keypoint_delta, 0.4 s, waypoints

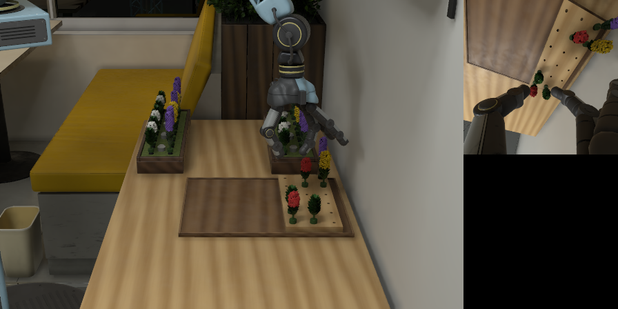R 147 594 1424, 3 99 -12, 94 1 33, 40, tips 0 -33 176, 30 125 157, 0 30 178, -30 124 157. Base. Camera 780, 0 39 92, 100 0 0

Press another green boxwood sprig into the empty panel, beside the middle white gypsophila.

R499557476496500497506499499t500500500i500500500m500500500r500500500 B500500500
